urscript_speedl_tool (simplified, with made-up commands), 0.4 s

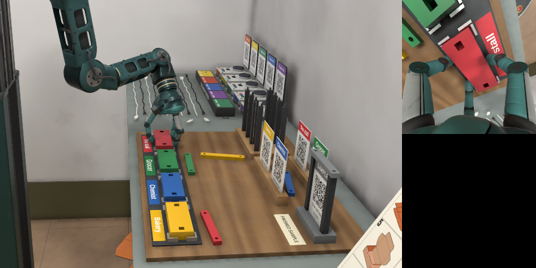R -76 599 1485, -2 100 0, -61 -1 79, 67, tips 0 -41 152, 39 23 153, -33 19 151. Base. Camera 633, 2 36 93, 100 -5 0

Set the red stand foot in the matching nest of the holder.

speedl(in_tool([-0.002, -0.001, -0.039, 0.00, 0.00, 0.00]), a=5)
rq_move(119)
set_thumb([0.000, -0.001, -0.001])
set_index([0.001, 0.001, 0.000])
set_middle([-0.002, 0.000, 0.001])
set_base([0.000, 0.000, 0.000])
